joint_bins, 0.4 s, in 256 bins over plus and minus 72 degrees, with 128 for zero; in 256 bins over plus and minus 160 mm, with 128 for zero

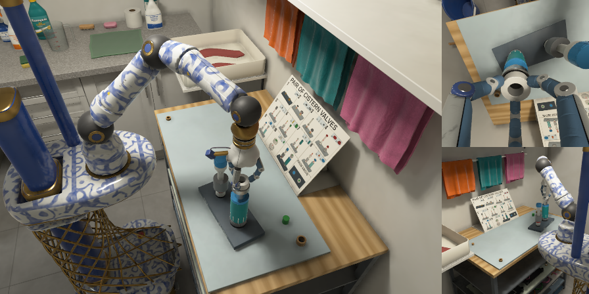R joints 1 41 -63 83 36 78 -114, 446 -321 1098, 0 -1 -100, 66 75 -1, 40, tips 0 -28 146, 24 14 146, -25 14 146. Torso joints 585. Base. Camera 195 -873 1815, 23 68 -70, 95 -32 0

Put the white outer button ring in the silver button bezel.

127 130 126 129 130 128 126 44 128 128 128 128 128 128 128 128 128 128 128 128 128
